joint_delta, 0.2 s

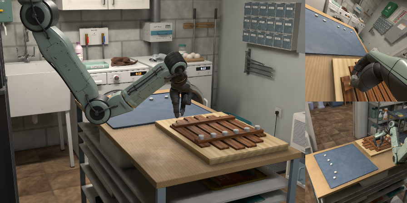R joints 20 24 104 39 -111 -54, 603 -54 94, 1 1 -100, 59 81 1, 13, tips 19 40 149, 31 71 150, 8 72 150, -13 51 68. Torso joints 661. Base. Camera 27 -1492 568, 30 92 -27, 95 -31 0

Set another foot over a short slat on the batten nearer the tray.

R513495494499497482488t501510497i499495499m500495498r500500500 B500500500
